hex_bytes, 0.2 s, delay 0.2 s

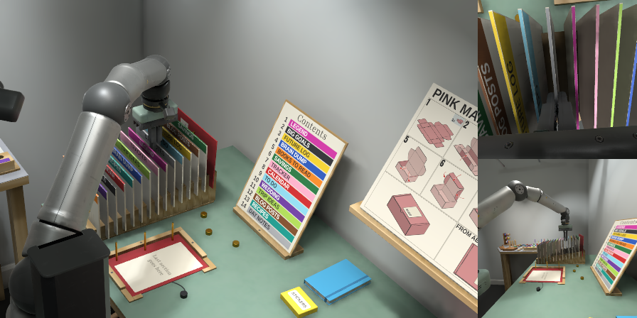R -156 1102 1742, 0 100 0, -83 0 -56, 2. Camera 1282, 3 54 84, 100 -6 0

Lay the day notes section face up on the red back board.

8347FA62B800800800FF4
